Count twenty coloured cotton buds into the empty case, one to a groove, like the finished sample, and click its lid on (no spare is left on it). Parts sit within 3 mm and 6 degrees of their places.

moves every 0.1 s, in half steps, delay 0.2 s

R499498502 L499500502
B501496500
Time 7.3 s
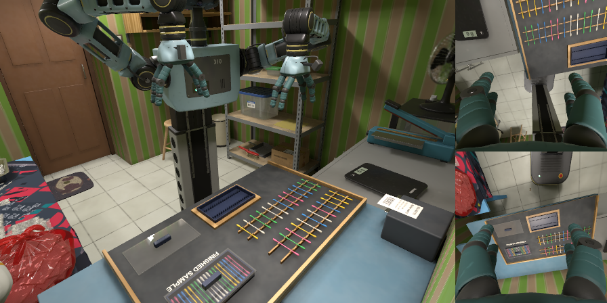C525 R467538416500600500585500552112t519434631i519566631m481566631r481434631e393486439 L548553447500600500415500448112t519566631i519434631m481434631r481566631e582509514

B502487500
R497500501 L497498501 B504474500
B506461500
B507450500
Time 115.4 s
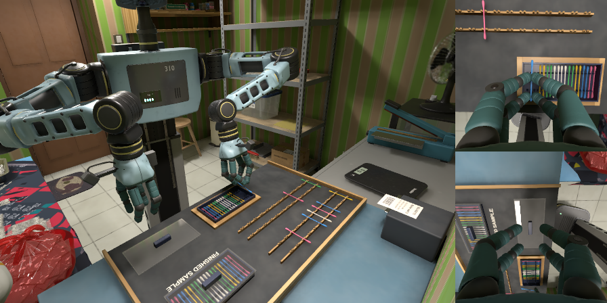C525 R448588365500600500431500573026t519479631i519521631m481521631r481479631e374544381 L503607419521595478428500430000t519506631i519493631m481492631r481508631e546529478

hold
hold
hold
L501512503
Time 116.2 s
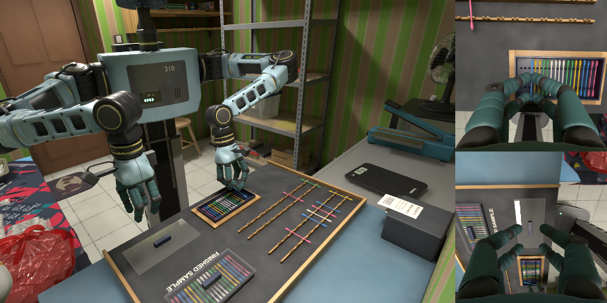C525 R448588365500600500431500573026t519479631i519521631m481521631r481479631e374544381 L501612419520596480429500429000t519506631i519493631m481492631r481508631e545531476

L502504501t500504500i500497500m500499499r500501499
Lt500506500i500495500m500496500r500504500
L499496502t500505501i500495501
L499488502m500497501r500503501
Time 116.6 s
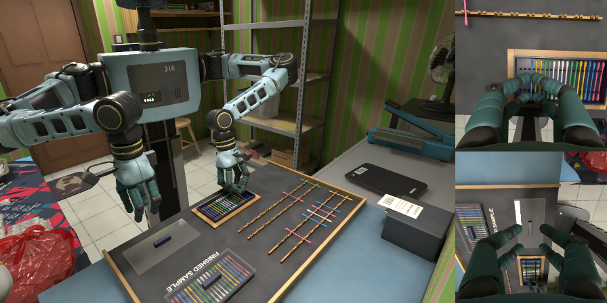C525 R448588365500600500431500573026t519479631i519521631m481521631r481479631e374544381 L501613418519596480429500429002t519509630i519491630m481490631r481510631e544532476

L502476501498500499500m500498500r500502500
L516468493497500496500m500499500r500501500
L533464482496500495500
L562468463494502494500
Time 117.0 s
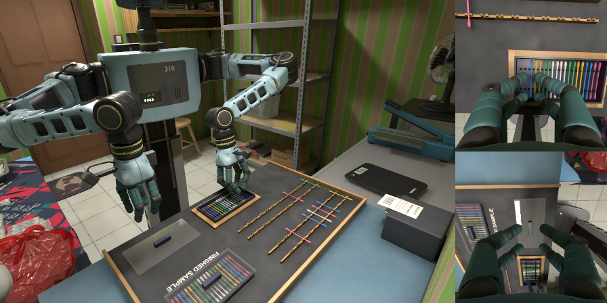C525 R448588365500600500431500573026t519479631i519521631m481521631r481479631e374544381 L502610418520596480429500429008t519512631i519488631m481487631r481513631e545531477

L584474448490502492500
L600480439490502490500
L607488436490502490500
L609494437490502490500e501496503
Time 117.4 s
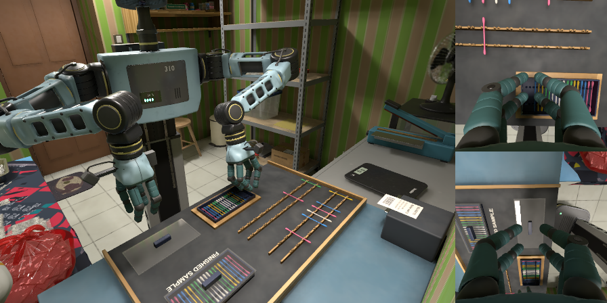C525 R448588365500600500431500573026t519479631i519521631m481521631r481479631e374544381 L512606411523594476429499430008t519512631i519488631m481487631r481513631e546529479

L610500435488502489500
L607504436488502489500
L604510437488502489500
L597518442490502490500
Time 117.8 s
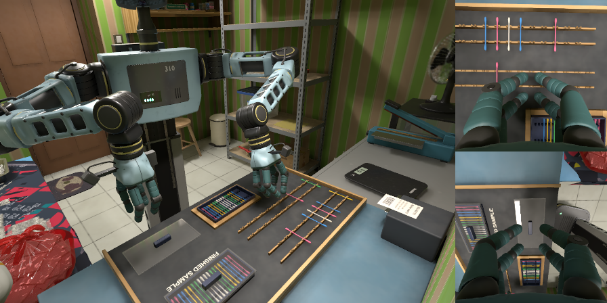C525 R448588365500600500431500573026t519479631i519521631m481521631r481479631e374544381 L533605399528591470428500431008t519512631i519488631m481487631r481513631e547529481

L583526450490500490500
L558528466491500491500
L533526482
L513518493
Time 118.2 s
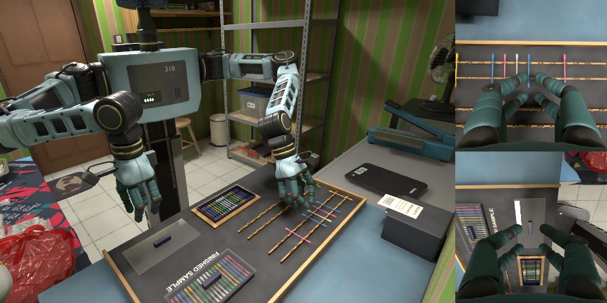C525 R448588365500600500431500573026t519479631i519521631m481521631r481479631e374544381 L547608390532588466428500431008t519512631i519488631m481487631r481513631e546531479

hold
hold
hold
L499512502497500498500
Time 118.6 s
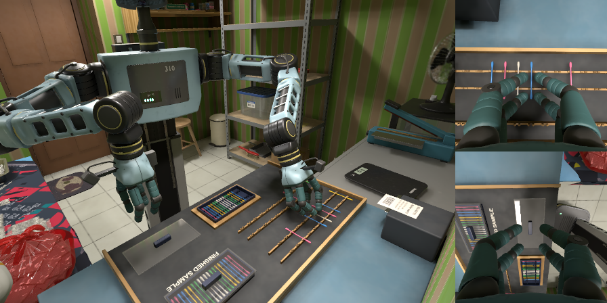C525 R448588365500600500431500573026t519479631i519521631m481521631r481479631e374544381 L550611388534587464428500431008t519512631i519488631m481487631r481513631e545533477

L499522502
L499524502
L499516502t500495500i500505500m500505500r500495500
hold
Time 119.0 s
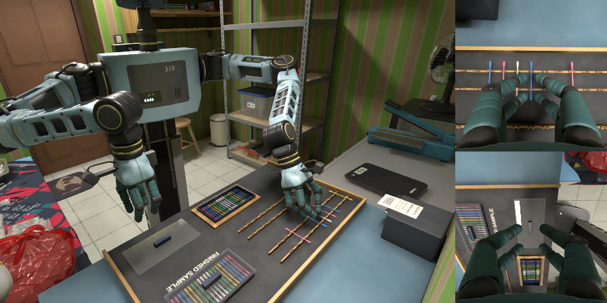C525 R448588365500600500431500573026t519479631i519521631m481521631r481479631e374544381 L550614388535586463428500431008t519512631i519488631m481487631r481513631e545535477

L499502502t500494500i500506500r500495500
Lt500495500i500505500m500505500r500495500
L500500500i500504500m500506500r500495500
L499492502t500497498i500504498m500505498r500496498
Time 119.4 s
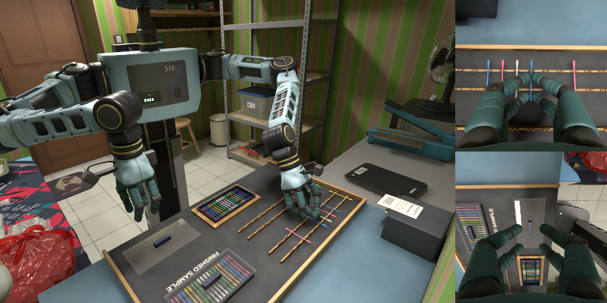C525 R448588365500600500431500573026t519479631i519521631m481521631r481479631e374544381 L550615388535586463428500431000t519507632i519493632m481490632r481509631e545535477

L499484502t500497498i500506497m500506497r500495497
L489468508501500503500m500505497
L476456519504500505500
Re504500500 L447452537509502509500e507468516
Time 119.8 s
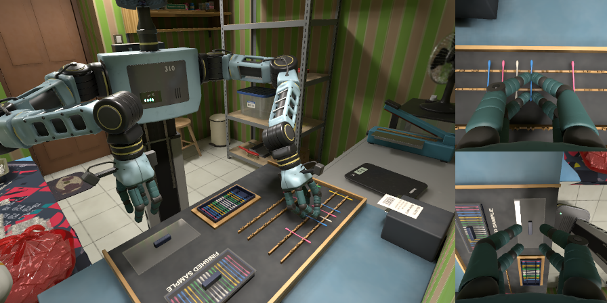C525 R448588365500600500431500573026t519479631i519521631m481521631r481479631e374544381 L549613388535586463428500431000t519506631i519493631m481491631r481508631e545534478

L424456554510500510500
L404466565514500512500
L396476570514500512500i500504498
L393484573516500513500t500498499
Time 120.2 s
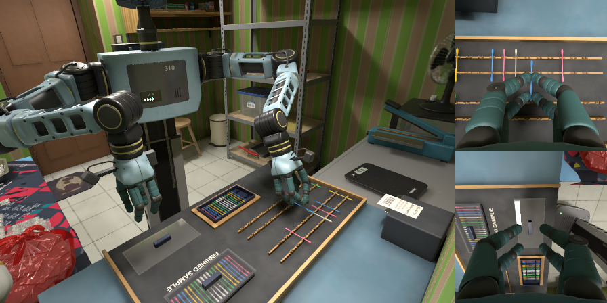C525 R448588365500600500431500573026t519479631i519521631m481521631r481479631e374544382 L539605396530590467428499431000t519506631i519494631m481491631r481508631e547529481

L393490573516500513500
L392498575516500513500
L393502573516500513500e493496487
L400510568514500512500e493498484
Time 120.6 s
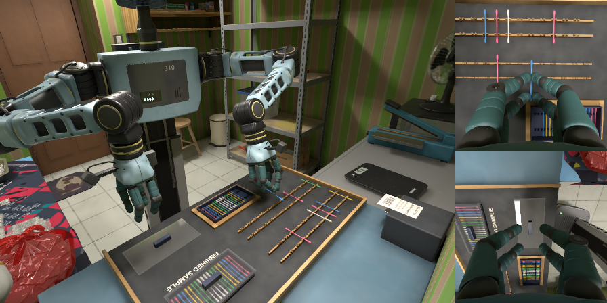C525 R448588365500600500431500573026t519479631i519521631m481521631r481479631e374544382 L523603406524593474428499431000t519506631i519493631m481491631r481508631e548528483

L414514560512500511500
L436520545510500510500
L457520531
L480516516504500505500
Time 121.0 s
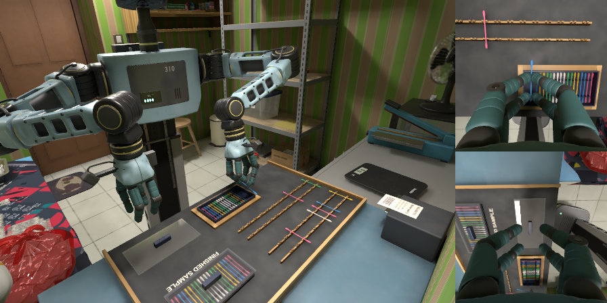C525 R448588365500600500431500573026t519479631i519521631m481521631r481479631e374544381 L505605418517597481427499431000t519506631i519493631m481491631r481508631e547528480

L491508509i500503498
L498502503502500501500
hold
Lt500498499
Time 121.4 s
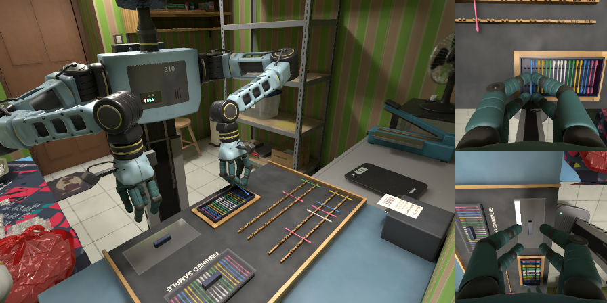C525 R448588365500600500431500573026t519479631i519521631m481521631r481479631e374544381 L503607420515597483428499431000t519506631i519493631m481491631r481508631e546529480

hold
L499506502
L497520501502496501500
L497530501
L500528500
L503518499t500499499i500503498m500504498r500496498
